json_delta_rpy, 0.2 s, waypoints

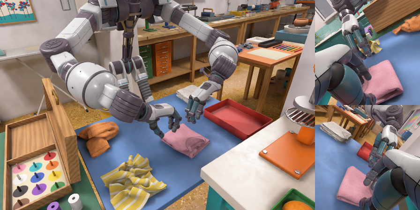R 795 -268 95, -1 23 -97, -1 97 24, 31, tips 21 33 153, 30 84 155, 6 84 155. L 790 -110 90, 3 -24 -97, -22 95 -24, 34, tips 21 -31 154, 30 -85 155, 6 -85 154. Base. Camera 1302 -621 585, -73 46 -51, 55 83 -5

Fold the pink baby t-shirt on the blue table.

{"right": {"position": {"x": -3.6, "y": 12.7, "z": -30.4}, "rotation": {"roll": 3.2, "pitch": -0.1, "yaw": 5.3}, "grip": 0.25, "thumb": {"thumb_x": 0.1, "thumb_y": -0.1, "thumb_z": -0.6}, "index": {"index_x": 0.0, "index_y": -0.8, "index_z": -0.5}, "middle": {"middle_x": 0.0, "middle_y": -0.6, "middle_z": -0.5}}, "left": {"position": {"x": -8.1, "y": -10.4, "z": -29.0}, "rotation": {"roll": -2.6, "pitch": -1.3, "yaw": -4.4}, "grip": 0.29, "thumb": {"thumb_x": 0.0, "thumb_y": 0.8, "thumb_z": 0.0}, "index": {"index_x": 0.0, "index_y": -0.9, "index_z": 0.0}, "middle": {"middle_x": 0.0, "middle_y": -1.0, "middle_z": 0.1}}, "base": {"forward": 0.4, "left": 0.0, "turn_left": 0.0}}
